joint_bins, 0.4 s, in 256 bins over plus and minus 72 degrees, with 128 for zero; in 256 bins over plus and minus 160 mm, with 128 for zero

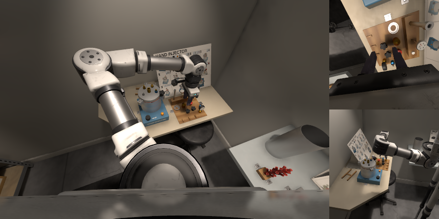R joints -40 107 95 117 77 78 1, 650 -138 131, 0 0 -100, 97 24 0, 42. Torso joints 644. Base. Head -1 55. Camera 242 -1 621, 57 -1 -82, -2 -100 0

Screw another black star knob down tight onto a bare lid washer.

137 122 142 127 139 118 93 97 128 128 128 128 128 128
